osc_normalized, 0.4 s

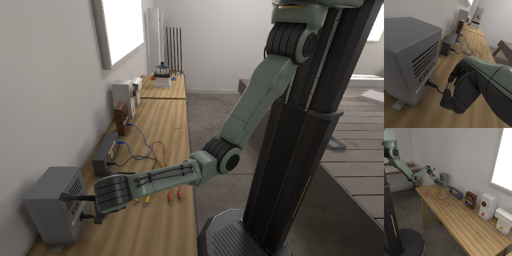R 695 -95 68, 31 -15 -94, -46 -89 0, 11, tips 22 35 129, 24 77 130, 8 52 90, -14 48 80. Base. Camera 694 413 627, -47 -73 -49, -85 52 4

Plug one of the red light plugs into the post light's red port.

[0.000, 0.000, 0.000, 0.000, 0.000, 0.000, 0.80, 0.000, 0.000, 0.000, 0.000, 0.000, 0.000, 0.000, 0.000, 0.000, 0.000, 0.000, 0.000, 0.000, 0.000, 0.038]
